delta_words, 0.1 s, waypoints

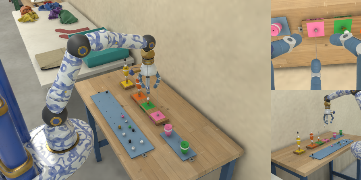R 32 747 1103, 0 100 1, 13 -1 99, 52, tips 0 -34 147, 29 17 147, -29 17 146. Base. Camera 979, -3 57 82, 100 5 0

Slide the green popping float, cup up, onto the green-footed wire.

R right 32 down 27 near 63 close 1t500500500i500500500m500500500 B500500500
